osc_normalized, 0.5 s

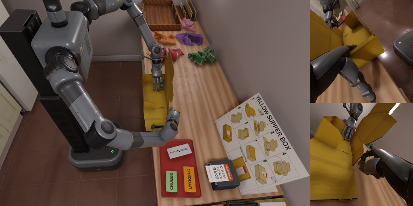R 572 -193 844, 15 35 -92, 35 85 38, 0, tips 35 77 95, 30 110 121, 6 40 65, -13 38 60. L 501 156 829, 3 14 -99, -7 99 13, 96, tips 19 28 115, 33 -140 100, 6 -149 105, -21 -138 104. Base. Camera 368 -780 1743, 10 62 -78, 99 -8 6

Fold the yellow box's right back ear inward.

[-0.268, 0.103, -0.081, 0.129, -0.045, 0.194, 1.00, 0.000, 0.000, 0.000, 0.000, 0.000, 0.000, 0.000, 0.000, 0.000, 0.000, 0.000, 0.000, 0.000, 0.000, 0.000, 0.000, 0.000, 0.000, -1.00, 0.000, 0.000, 0.000, 0.000, 0.000, 0.000, 0.000, -0.006, -0.003, 0.000, 0.000, 0.000, 0.000, 0.000, 0.000]
